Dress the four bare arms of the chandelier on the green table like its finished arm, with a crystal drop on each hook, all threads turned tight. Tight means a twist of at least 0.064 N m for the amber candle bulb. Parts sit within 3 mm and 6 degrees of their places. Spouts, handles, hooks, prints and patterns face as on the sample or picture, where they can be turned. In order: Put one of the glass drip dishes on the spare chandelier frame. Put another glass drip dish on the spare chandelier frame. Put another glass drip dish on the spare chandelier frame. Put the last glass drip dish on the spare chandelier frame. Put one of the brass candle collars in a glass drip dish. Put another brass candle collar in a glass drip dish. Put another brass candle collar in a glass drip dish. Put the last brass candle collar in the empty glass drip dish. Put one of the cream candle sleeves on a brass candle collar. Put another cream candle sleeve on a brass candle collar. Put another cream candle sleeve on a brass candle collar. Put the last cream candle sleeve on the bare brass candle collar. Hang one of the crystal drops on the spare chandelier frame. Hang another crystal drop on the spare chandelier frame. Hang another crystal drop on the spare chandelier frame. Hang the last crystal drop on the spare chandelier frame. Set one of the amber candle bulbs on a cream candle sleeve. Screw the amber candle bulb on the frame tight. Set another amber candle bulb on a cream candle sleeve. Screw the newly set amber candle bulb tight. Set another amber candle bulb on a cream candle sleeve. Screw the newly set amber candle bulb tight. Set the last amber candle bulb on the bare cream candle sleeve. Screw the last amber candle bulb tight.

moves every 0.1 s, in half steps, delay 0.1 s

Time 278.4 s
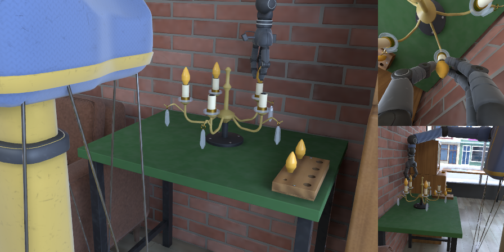C518 R575565622500600500494500600020t500479676i515518677m485525679e602442523

R500498500500540500500
R499498498500528500500
R499498498499520498500
R497496499500492500500
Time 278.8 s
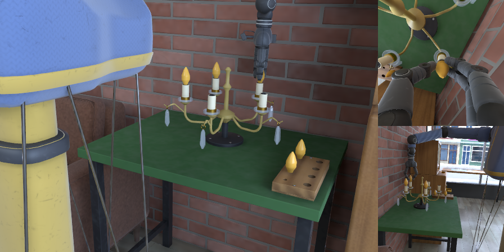C518 R575565622500600501520499598020t500479676i515517677m485524679e603444523

hold
hold
hold
hold
R499498498500508500500
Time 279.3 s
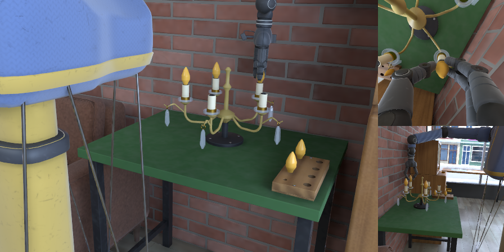C518 R574565622500600501515499599020t500479676i515517677m485524679e603444522

R497498499500518500500e499506503
R497496499499524498500e495492507
R497496499499524498500i500499500m500486496e491482512
R499498498500522500500
